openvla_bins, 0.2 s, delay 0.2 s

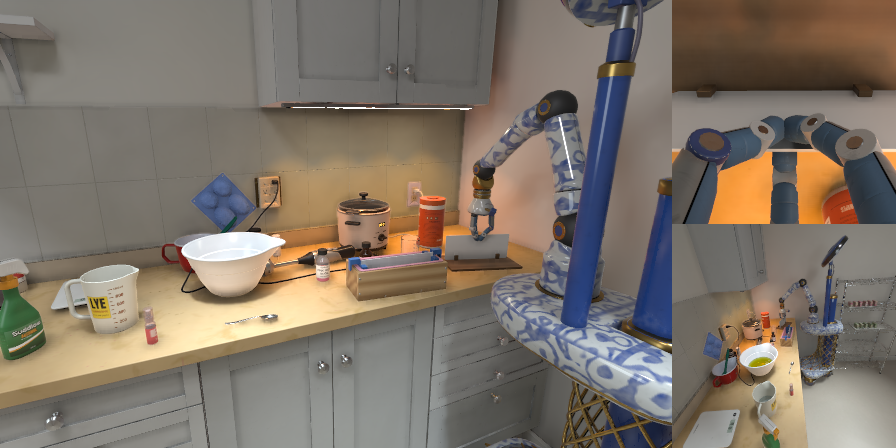R 530 48 1359, 2 97 25, -90 -9 43, 0, tips 0 -7 147, 6 3 146, -9 6 146. Base. Camera 497, -1 -97 -25

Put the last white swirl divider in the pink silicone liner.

128 124 127 128 128 128 34 128 128 128 128 128 128 128 128 128 128 128 128
